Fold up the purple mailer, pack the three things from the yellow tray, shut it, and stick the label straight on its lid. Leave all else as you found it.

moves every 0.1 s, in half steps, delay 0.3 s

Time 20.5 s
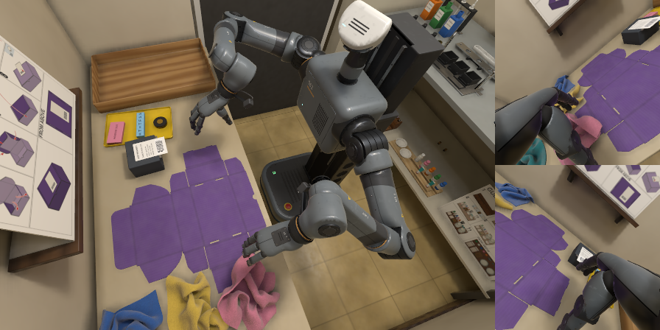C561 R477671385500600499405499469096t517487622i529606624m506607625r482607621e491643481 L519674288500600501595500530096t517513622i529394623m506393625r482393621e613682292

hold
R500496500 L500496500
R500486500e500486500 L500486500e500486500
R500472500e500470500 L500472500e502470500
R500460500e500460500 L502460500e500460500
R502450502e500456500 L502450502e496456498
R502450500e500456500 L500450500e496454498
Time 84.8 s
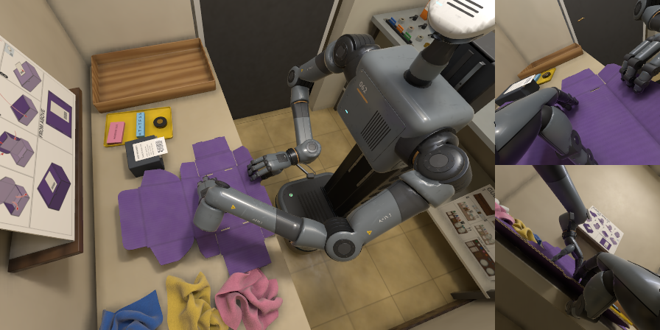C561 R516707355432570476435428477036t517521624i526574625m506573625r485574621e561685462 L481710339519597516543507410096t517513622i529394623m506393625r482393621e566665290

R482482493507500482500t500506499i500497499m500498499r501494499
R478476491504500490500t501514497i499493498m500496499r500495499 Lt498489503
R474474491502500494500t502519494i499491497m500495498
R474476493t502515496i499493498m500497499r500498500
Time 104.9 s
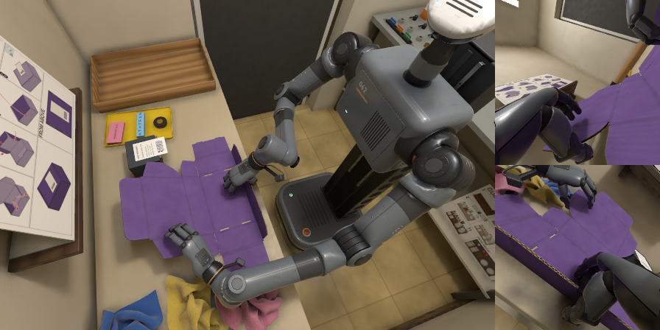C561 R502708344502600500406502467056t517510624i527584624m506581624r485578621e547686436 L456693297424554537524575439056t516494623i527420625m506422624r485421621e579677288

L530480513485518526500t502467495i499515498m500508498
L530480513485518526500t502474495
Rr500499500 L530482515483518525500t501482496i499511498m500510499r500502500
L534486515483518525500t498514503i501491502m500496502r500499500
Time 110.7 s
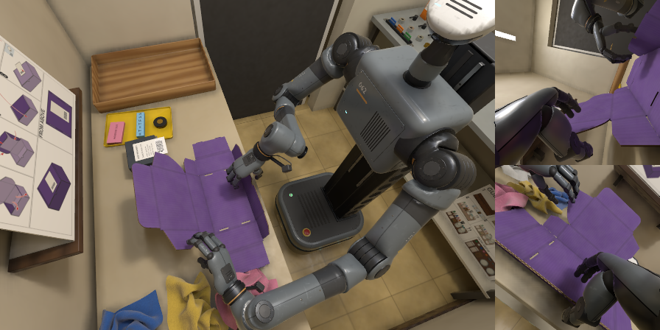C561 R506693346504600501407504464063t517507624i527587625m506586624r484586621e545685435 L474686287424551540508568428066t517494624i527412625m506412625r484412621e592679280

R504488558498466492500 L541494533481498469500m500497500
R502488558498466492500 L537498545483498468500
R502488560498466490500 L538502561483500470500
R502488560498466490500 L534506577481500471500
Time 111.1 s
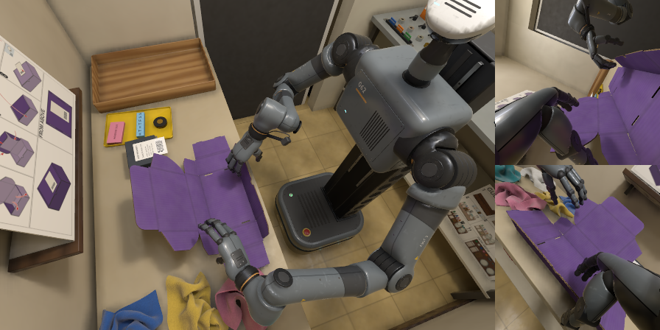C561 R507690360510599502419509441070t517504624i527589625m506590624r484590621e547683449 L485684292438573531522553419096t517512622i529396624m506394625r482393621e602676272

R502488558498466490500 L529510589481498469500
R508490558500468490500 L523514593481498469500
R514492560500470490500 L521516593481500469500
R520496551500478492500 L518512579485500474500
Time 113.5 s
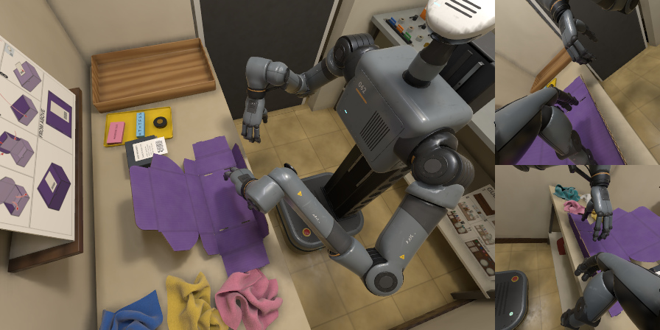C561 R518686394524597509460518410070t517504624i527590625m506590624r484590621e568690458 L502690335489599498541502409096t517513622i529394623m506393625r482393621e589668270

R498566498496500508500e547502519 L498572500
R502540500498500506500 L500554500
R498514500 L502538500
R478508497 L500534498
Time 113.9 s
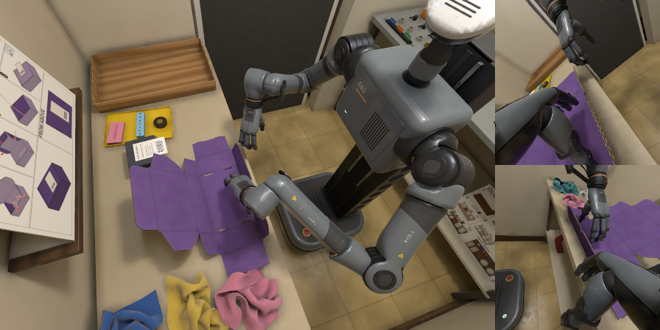C561 R516699392521598507458516411070t517504624i527590625m506590624r484590621e574688464 L502705335490599498541502409096t517513622i529394623m506393625r482393621e592673273

R456510491 L500532500
R442504490 L500524500
R436498490500502500500
R432496492502506502500r500501500 Lt501498501
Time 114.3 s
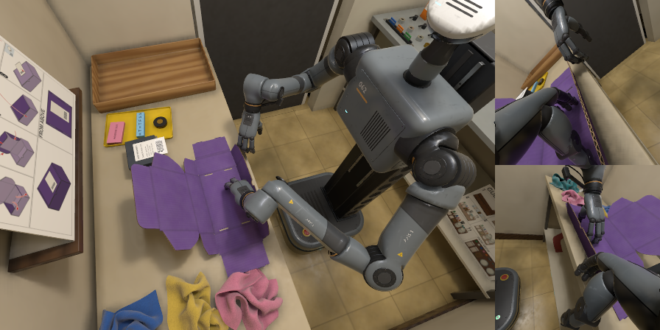C561 R513702392520598507458515411070t517504624i527590625m506590624r484590621e574688463 L502710335488599498540503409096t517514622i529394623m506393624r482393621e593674273

R432498494504510504500
R434500494506512504500 Lt501497501m500499501
R436500492508514504500t500497500i500503500m500504500r500503500 Lm500498501
R451498479510520504500m500505500 Lt501496502
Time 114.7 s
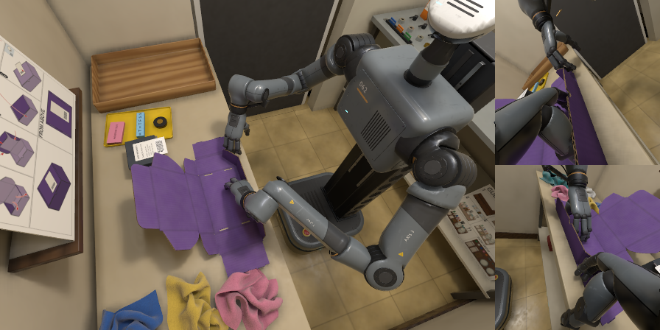C561 R500701390519598507455515412070t517504624i527590625m506590624r484590621e563687460 L502710335488599499541504409096t516515621i529394623m506394624r482393621e594675274

R469496465510526504500
R485498456510530504500t500495500i501506500m500504500r500504500
R497498452508530504500t500496500i501506500 Lt501495502
R509500452506532506500i501506500 Lm500498501
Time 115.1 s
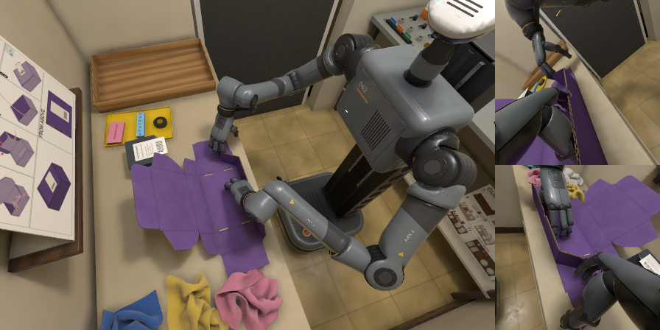C561 R488701387518598511443520420075t517501624i528592625m506594624r483593621e554685455 L502710335487599499541504409096t516515621i529394623m506394624r482393621e594675274

R517502451504532508500i500502500m500499500r500499500
R524506447498528512500t500506501i500496501m500498500 Li500500499
R528508447494524514500t501515501i499490501m500495500r500496500 L500524498t502495502
R519508463496516510500t501524501i499485501m500493500 Li500499500m500497500
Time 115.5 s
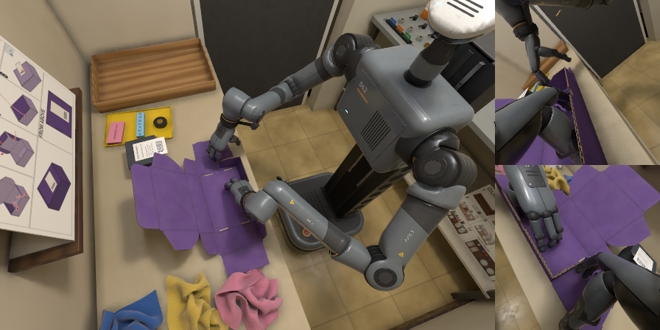C561 R489700376518598512425521438084t516497624i528598625m506597624r483596621e551686448 L502710335487599498540504409096t517514621i529394623m506393625r482393621e594675274

R507506482498506504500t501524499i499486500m500492500r500495500 Li500500501
R500504492498502500500t502523497i499487499m500492500r500495500 Li500501501
R496504492498502500500t502518496i499490499
R496504492t502517494i499483496m500483498r500496500 Lt502495502
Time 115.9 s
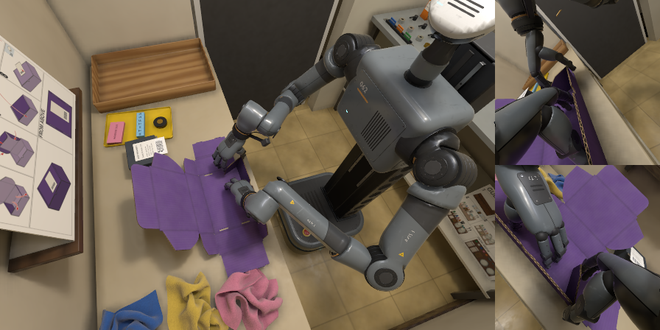C561 R494701367511599507414513450058t516514625i527586626m506590624r483592621e554689443 L502710335487599498540504409096t517513622i529393623m506393625r482393621e594675274

R496502490500500502500t502514495i499487497r500495500
R496502488500502502500t501505498i500496499m500493499
R496502488498502502500t501495501i500505501m500501501r501493500 Lm500499501
R496500488498502502500t500484502i501513502m500510502r500497500 L504524502500502496500t500494502
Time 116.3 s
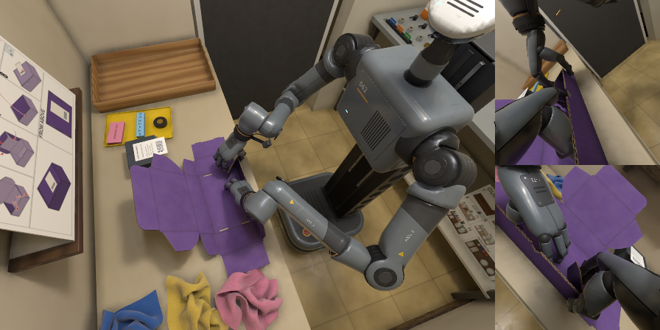C561 R494701366510599506413512451028t517529622i526569624m506576624r484587621e555690443 L502710335488599498541503409096t518513622i529394623m506392624r482393621e594674274

R498502490t500490501i501507501m500503501r501493500
R498504492500502500500t500490501i501507501m500503501r500498500
R498504494498502502500t500499500i500501500m500498500r500496500 Lm500500501
R498502494t500502500
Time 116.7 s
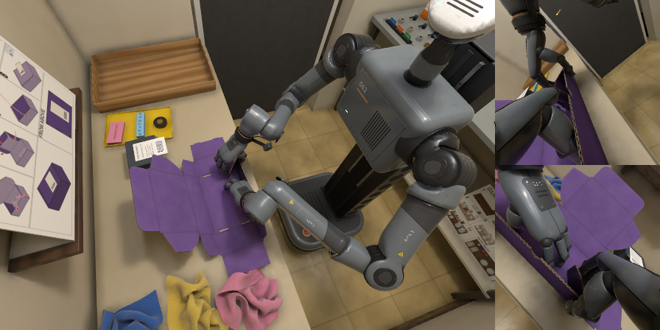C561 R494701364508600505412509453041t517519623i526576625m506577624r484581621e555690442 L501710335488599498541504409096t518513622i529394623m506392625r482393621e594674274

R500504492500502502500t501508499i500496499r500495500 L504524500
R500504492t501518497i499490499m500496499r500495500
R498502492498502502500t502528493i499485497m500493498 Lm500501500
R500502492498504504500t503528492i499484497m500492498
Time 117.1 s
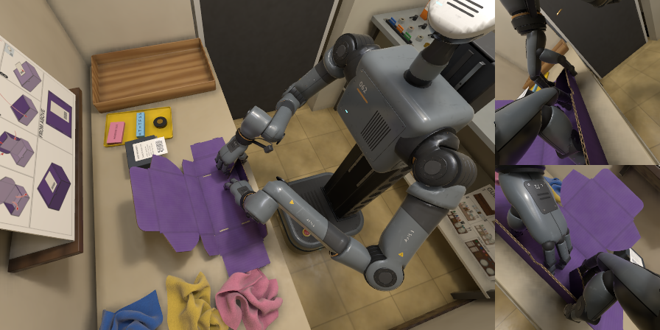C561 R495701362507600504412508454045t516516624i526578625m506576625r485576621e555690441 L502710335487599498541504409096t517513622i529394623m506392625r482393621e594675274

R502502492498504504500t504526492i499486497m500492499
Rt504520494i499492498m500493499r500494500 Lm500502501
Rt503511497i500498500m500496500r501493500
R494498494498500500500t502504500i500502502m500498501r501492500 Lm500503501
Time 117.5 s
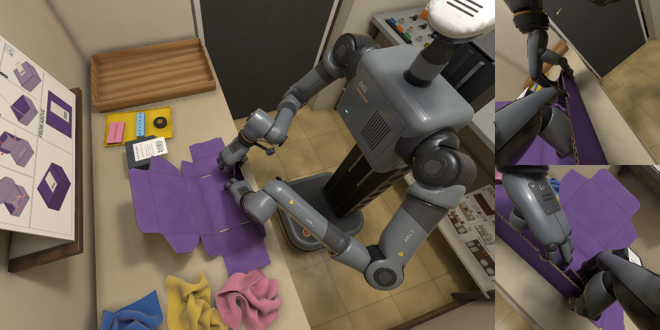C561 R496702362505600503410506456017t516533621i525563622m506569623r485572621e556691441 L501710335488599498541503409096t517513622i529394623m506391624r482393621e594674274

Rt502500501i500504502m500501501
Rt501498501i501504501m500502501 Lt501493502m500504501
R498502494500500502500t501500500i500501500m500501500r500501500
R502502494498502504500t499502499i500497499m500499500r500502500
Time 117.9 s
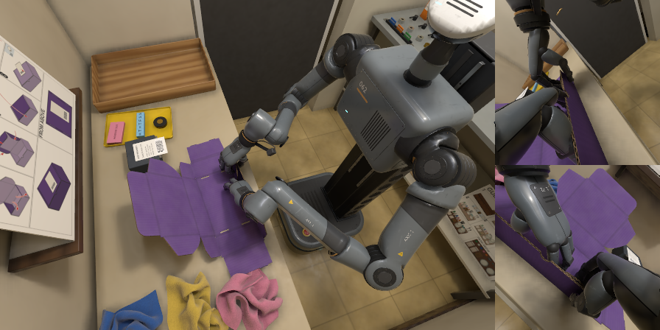C561 R496702361504600502410505457011t516535621i525561623m506563623r486564621e557691441 L501710335488599498541503409096t517514622i529394623m506391624r482393621e594674274

R504502494498504504500m500498499 Lt501492502m500505502
R504502492498504504500t500503499
R506502492496504506500t502496502i500505502m500501502r500498500 Lm500506502
R510504494496506510500t503507499i500500501m500500501r500497500 Lt501491503
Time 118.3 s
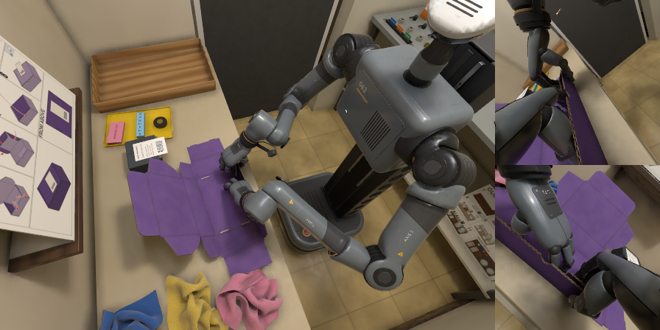C561 R496702360502600501409502458014t516533622i525562623m506564623r486564621e557691441 L501710335488599498541503409096t517514621i529394623m506391624r482393621e594674274

R510500496496504510500t501505499i500499500r500499500
R504494498t498501499i500497498m500499498r500502500 Lm500507502
R498488498t498498500i500499499m500501499r500503500 Lt501491503
R496486498t499497500i500501500m500502500r500504500
